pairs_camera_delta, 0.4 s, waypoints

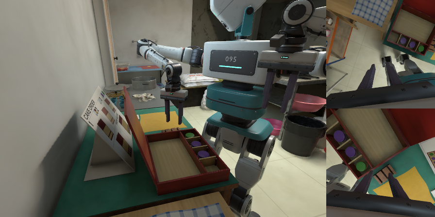R 57 63 850, 3 93 37, -88 -15 46, 57. L 353 -7 521, 2 92 38, -69 -26 68, 40. Base. Camera 1260, -2 -93 -38

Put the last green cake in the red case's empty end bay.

R: position x=-122 y=-22 z=+75 rotation rx=-2.5 ry=-3.5 rz=+0.1 | L: position x=+15 y=+8 z=-15 rotation rx=+0.0 ry=+0.2 rz=-0.2 | base forward=+0 left=+0 turn_left=+0.0
